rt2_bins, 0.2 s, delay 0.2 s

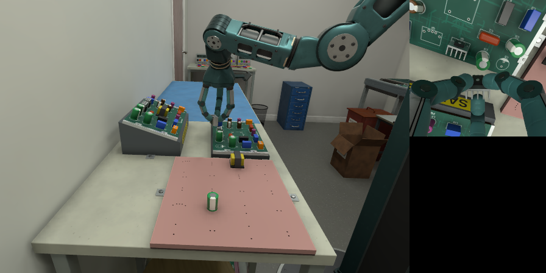R 382 -369 876, 3 0 -100, 57 82 1, 18, tips 0 -15 153, 14 8 152, -18 10 153. Base. Camera 696 234 1100, -38 -83 -40, -91 41 3

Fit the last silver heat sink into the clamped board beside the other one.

0 113 110 116 127 128 105 249 128 128 128 128 129 129 128 128 128 128 128 128
